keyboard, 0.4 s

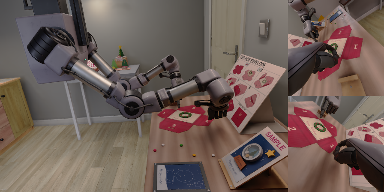R 266 426 764, 4 100 6, 25 -6 97, 0, tips 33 78 95, 26 110 121, 5 40 64, -11 38 59, -27 36 55. L 151 421 1050, 0 100 2, -15 -2 99, 0, tips 33 -78 94, 26 -110 121, 5 -40 64, -11 -37 59, -27 -36 55. Base. Camera 456, -3 33 94, 99 10 0

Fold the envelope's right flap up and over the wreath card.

R> d13 w2 q1 L> d29 r2 s36 i3 e16 j1
